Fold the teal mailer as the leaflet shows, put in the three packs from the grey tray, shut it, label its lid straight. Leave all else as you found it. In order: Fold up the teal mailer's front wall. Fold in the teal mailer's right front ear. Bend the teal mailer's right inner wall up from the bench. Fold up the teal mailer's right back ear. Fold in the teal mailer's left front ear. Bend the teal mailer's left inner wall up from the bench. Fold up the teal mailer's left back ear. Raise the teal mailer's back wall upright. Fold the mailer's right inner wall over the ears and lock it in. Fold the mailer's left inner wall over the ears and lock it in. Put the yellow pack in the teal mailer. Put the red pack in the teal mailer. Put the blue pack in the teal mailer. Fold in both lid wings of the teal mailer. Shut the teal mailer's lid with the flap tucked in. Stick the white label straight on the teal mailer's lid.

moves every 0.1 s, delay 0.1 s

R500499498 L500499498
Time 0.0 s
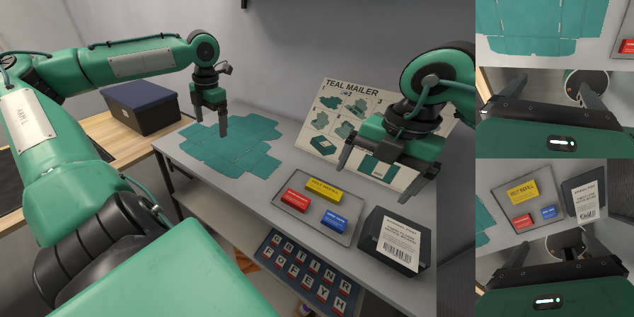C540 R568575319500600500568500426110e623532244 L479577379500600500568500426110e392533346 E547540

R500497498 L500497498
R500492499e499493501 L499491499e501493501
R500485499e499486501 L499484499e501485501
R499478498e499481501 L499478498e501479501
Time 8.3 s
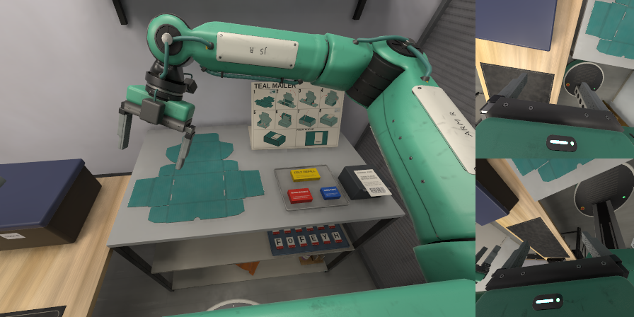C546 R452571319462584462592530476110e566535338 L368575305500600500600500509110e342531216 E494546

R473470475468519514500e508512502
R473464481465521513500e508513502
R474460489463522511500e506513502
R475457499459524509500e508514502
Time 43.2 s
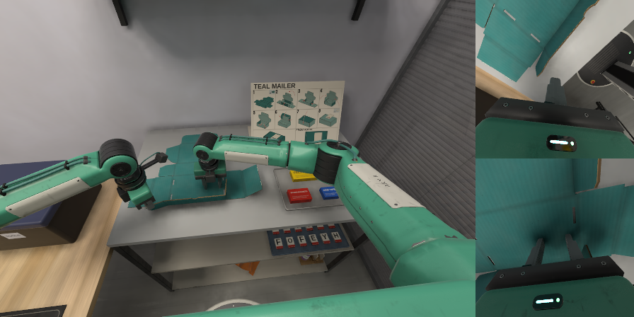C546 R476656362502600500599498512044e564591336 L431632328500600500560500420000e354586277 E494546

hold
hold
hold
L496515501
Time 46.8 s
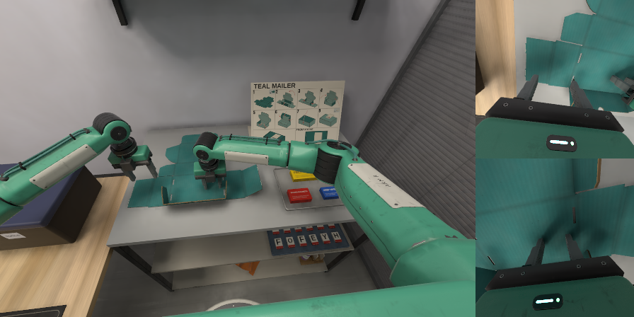C546 R476656362502600500599498512044e564591336 L414634357507600500599493512075e359590283 E494546

L468533502500500499500
L481522501
hold
hold
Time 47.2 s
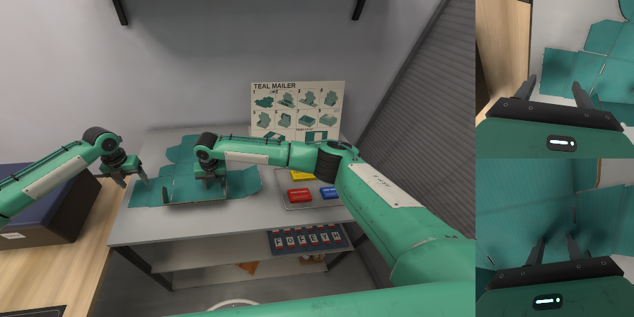C546 R476656362502600500599498512044e564591336 L403645358508600501599492511075e356592276 E494546

hold
L502513501
L502525502
L502528502
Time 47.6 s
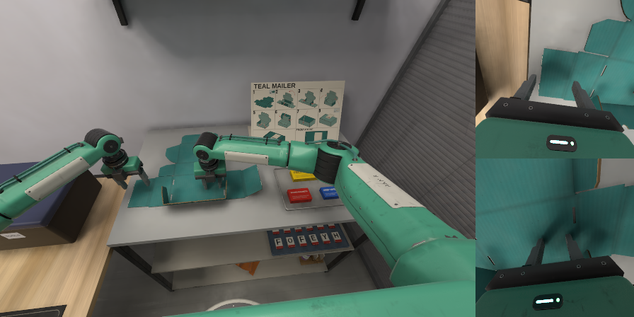C546 R476656362502600500599498512044e564591336 L404648358508600501599492511075e356593276 E494546

L503521502
L505511501e502502502
L507504501
L509504501500501499500
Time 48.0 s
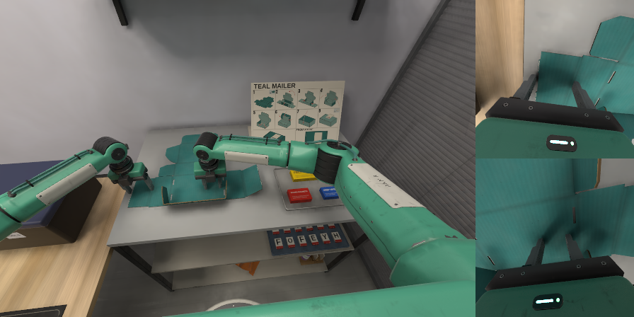C546 R476656362502600501599498512044e564591336 L404655359507600501599493512076e357596277 E494546

L511502501
L510498501
L507493501
L508486501
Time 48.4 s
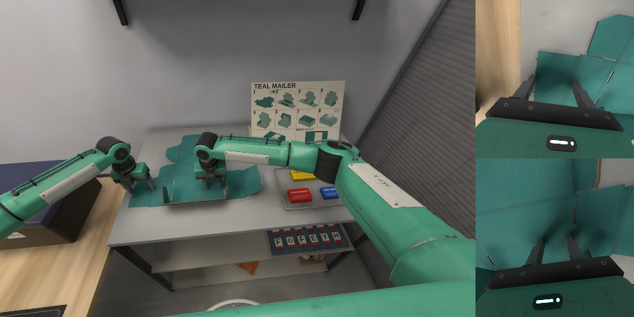C546 R476656362502600500599498512044e564591336 L406654359506600501599494511077e358595278 E494546

L511480502
L517477502
L522475503
L528478503500501498507
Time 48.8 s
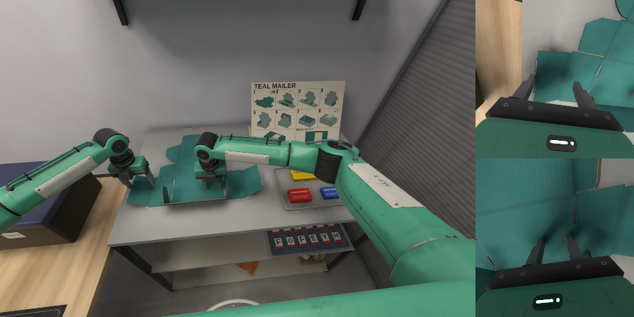C546 R476656362502600500599498512044e565591336 L409646360506600501599494512078e358593279 E494546

L531483504
L529491504
L523496505
L508493513501501497500
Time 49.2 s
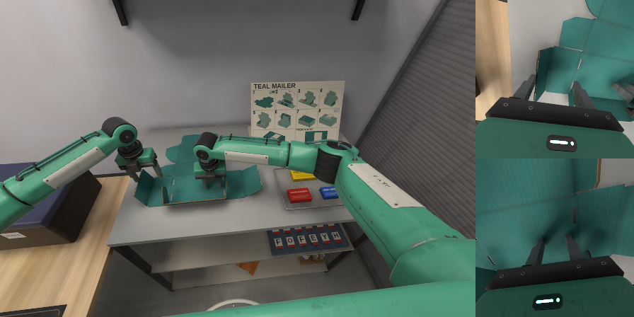C546 R476656362502600501599498512044e564591337 L418638361505600500599495512076e361592286 E494546

L495488523
L492489532
L497494537e517492524
L503504538
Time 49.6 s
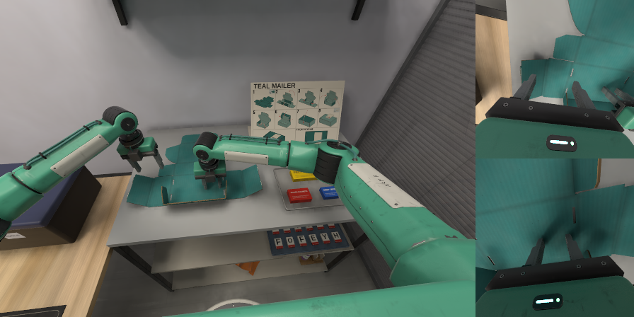C546 R476656362502600500599498512044e564591336 L417634371508600501599492511075e365591290 E494546

L507512535
L512524524
L514530514
L510522505
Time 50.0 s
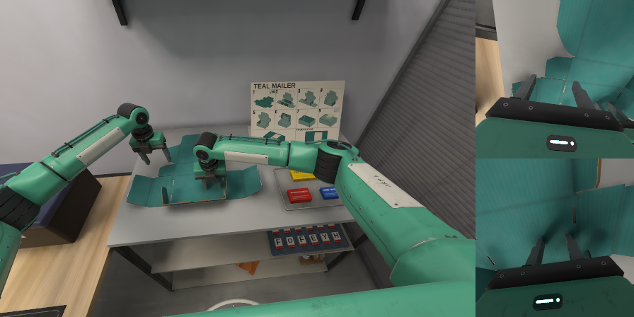C546 R476656362502600500599498512044e564591336 L420641383508600500599492511075e374591299 E494546

hold
hold
hold
L501513500
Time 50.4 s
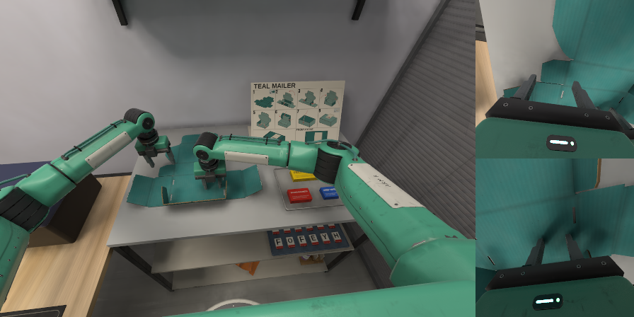C546 R476656362502600500599498512044e564591336 L422644384508600501599492511075e376594300 E494546

L502525500
L502527499
L502521499
L504512500
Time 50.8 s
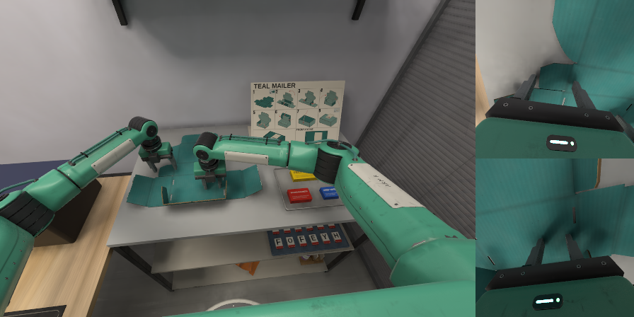C546 R476656362502600500599498512044e564591336 L422653384508600501599492511075e378597300 E494546

L507504501
L509503501
L509502501
L507499501
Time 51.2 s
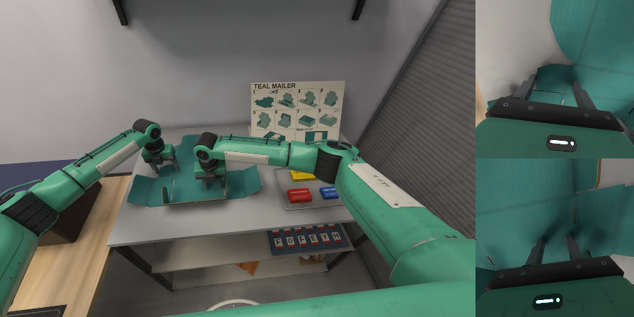C546 R476656362502600501599498512044e564591336 L424655384506600501599494511076e379598301 E494546

L506493501
L507486501
L509481501
L515477502
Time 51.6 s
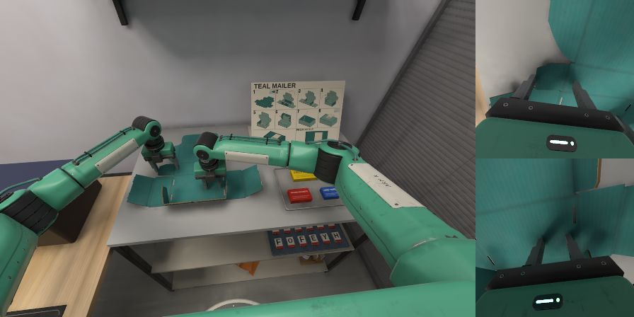C546 R476656362502600500599498512044e564591336 L425651384506600501599493511077e379597301 E494546

L517477502e504490508
L505487500
L489502498
L484517499
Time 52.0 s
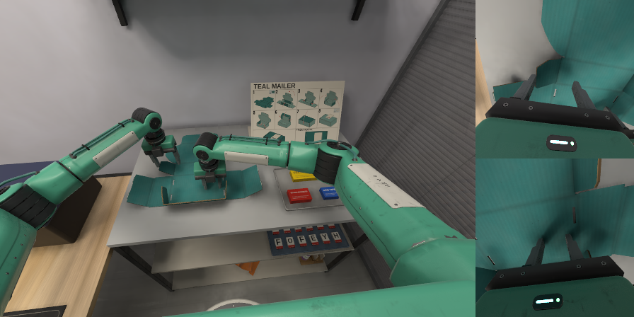C546 R475656362501600500599499512044e564591336 L427644384507600501599493511075e379594303 E494546

L492523500
L507512501
L516495502500500500495
L521483502
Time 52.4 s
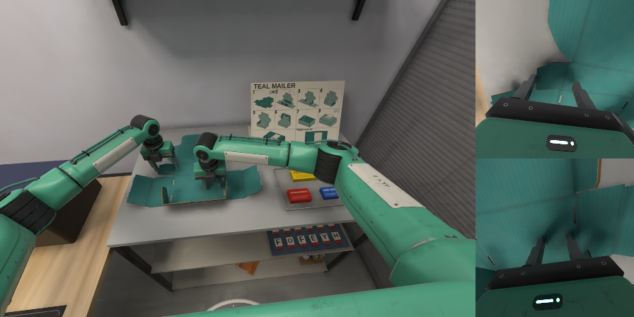C546 R476656362502600500599498512044e564591336 L425650384507600501599493511076e378597301 E494546

L529480502500500499482
L533484503
L530490504500501499480
L525497502501508499500
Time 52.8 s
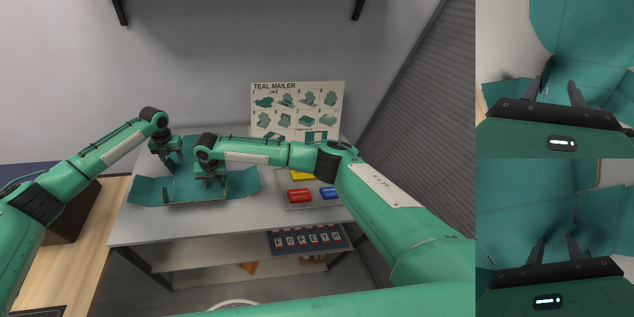C546 R476656362502600500599498511044e564591336 L435643385507600501599493511045e382595305 E494546

L522506500501516499485
L518516500501520500500e510502506
L514521501502520500500
L510521500502520500500
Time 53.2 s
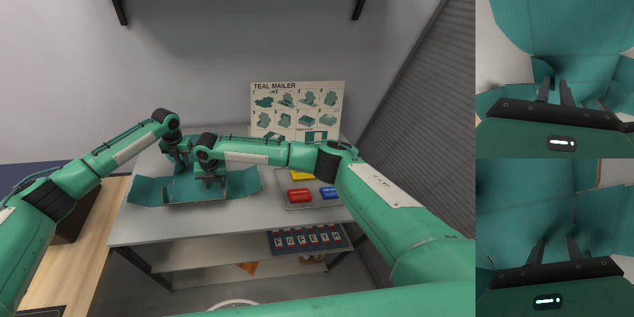C546 R476656362502600501599498511044e564591336 L444646385507600501599493488020e387595308 E494546

L507518499502520500500
L503510499501520500500
L500502499501519500500
L499491500500519500500
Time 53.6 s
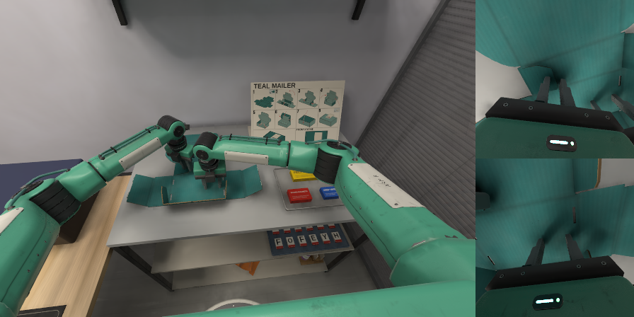C546 R476656362502600500599498511044e564591336 L446652385508600501591493460020e389597308 E494546

L499483500500519500500
L500479501499519500500
L500478500499519501504
L500478500499519501500
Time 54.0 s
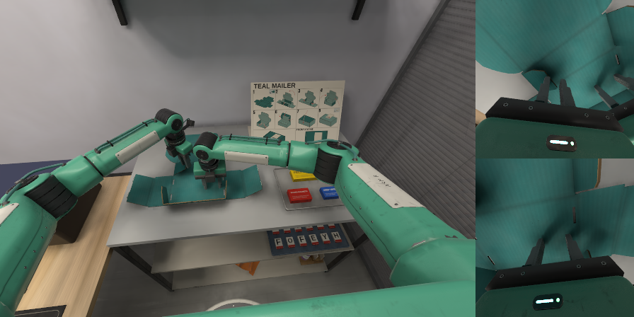C546 R476656362502600501599498511044e564591336 L446645385508600498576493436020e388593309 E494546

L498478500498518500524
L496479500498518500500
L493480500499519500523e498484505
L488484499499519501500
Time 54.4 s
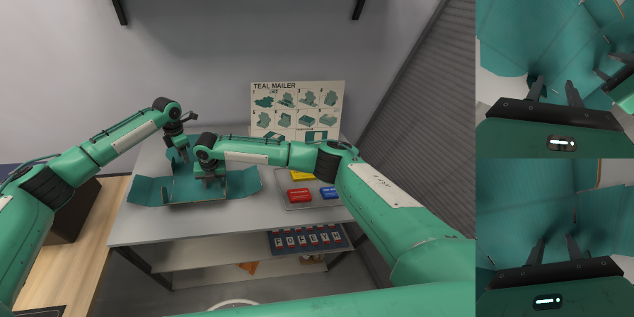C546 R476656362502600500599498511044e564591336 L445636384506600495556492417055e388588311 E494546

L483488499499519501523
L481494499498518500500
L478498499498518500522
L477500498499519500500
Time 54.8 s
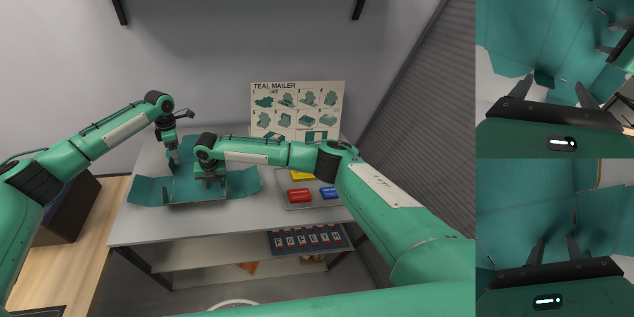C546 R476656362502600500599498511044e564591336 L437631384504600491531491405099e385583311 E494546

L480500498499518500500
L488500499499511501500
hold
L500501500500500500500
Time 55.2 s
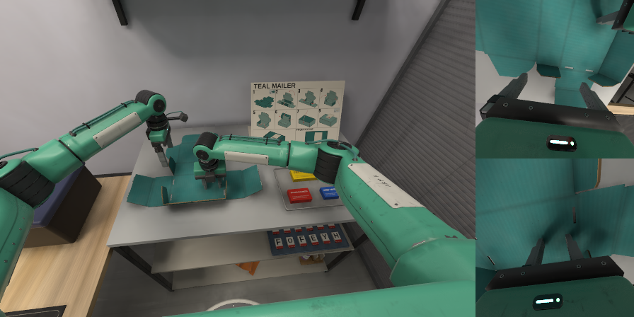C546 R476656362502600500599498511044e564591336 L431631383501599490511490401110e382582310 E494546

hold
L500503500
L501517499
L501533497
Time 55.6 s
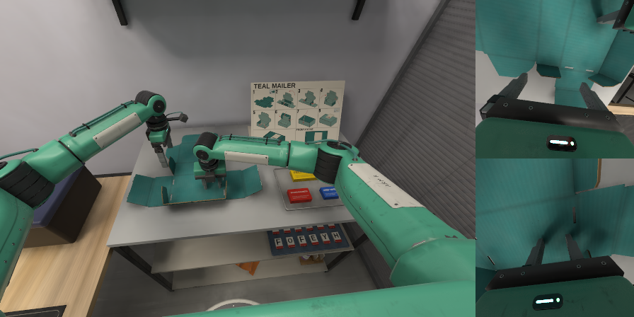C546 R476656362502600501599498511044e564591336 L430632383502599490511490401110e382582309 E494546

L501539496
L501534496
L502520493
L502504490
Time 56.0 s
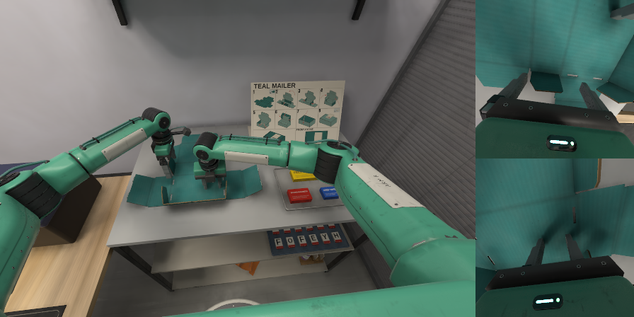C546 R476656362502600500599498511044e564591336 L431647381501599489511489401110e383589307 E494546

L501494489e492496496
L501491488
L501487487
L502486485
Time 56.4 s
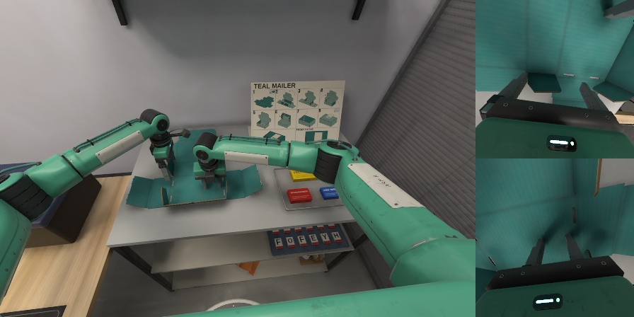C546 R476656361501600500599499513044e564591336 L431644377501600491511491401110e379588305 E494546

L503485481495501500500
L503484477492501499500
L504486474491500499500
L503489473492499499500
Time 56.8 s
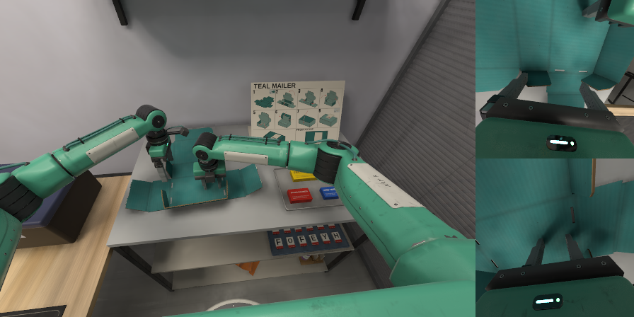C546 R476656362502600500599498513044e564591336 L432638370502599486510486402110e376586304 E494546

L503493473
L503499473500500500500
L503505481506500501500
L502507492510500501487
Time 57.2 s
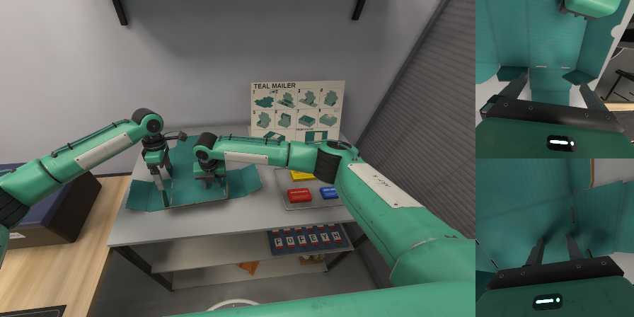C546 R476656362502600500599498513044e564591336 L433636358502599483511483402110e372587300 E494546

L500507500511500501500
L500506503509500501477
L500508505506500501500
L500508506504501500485
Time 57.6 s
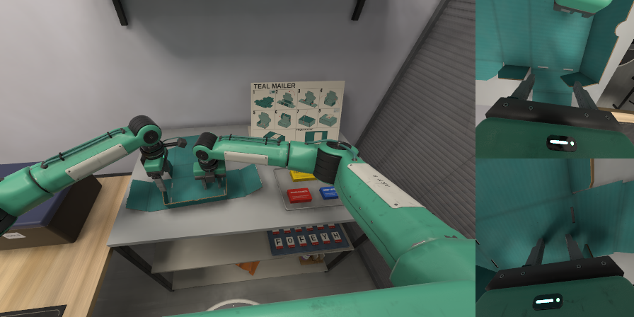C546 R476656362501600500599498513044e564591336 L433637358500600497511497401081e368588295 E494546

L501510504
L501508502502500500485
L501507500
R502513501 L501504500
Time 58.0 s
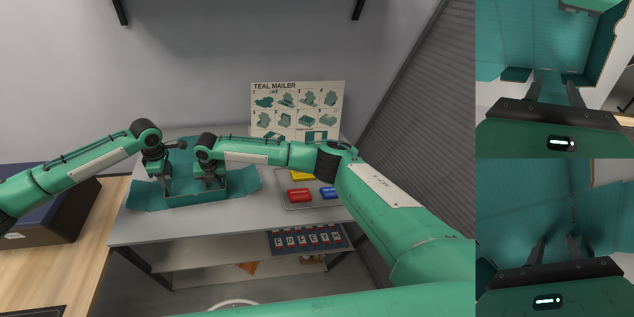C546 R476656362502600500599498513044e564591336 L433639360500600500511500401049e368589295 E494546

R502495501
R503474501500501502487
R502453500503501502500e509476507
R505445498506500502480
